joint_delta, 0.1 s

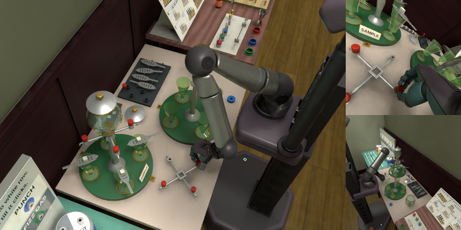R joints -35 60 39 130 79 -68 -3, 243 239 55, -4 2 -100, 94 -34 -4, 13, tips 15 31 124, 24 59 125, 6 59 126, -10 43 56, -22 42 51. Torso joints 712. Base. Camera 53 916 1335, 25 -53 -81, -89 -45 2

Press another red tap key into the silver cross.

R492523486491482499514488t502530487i497484493m499485492r500500501l501499501
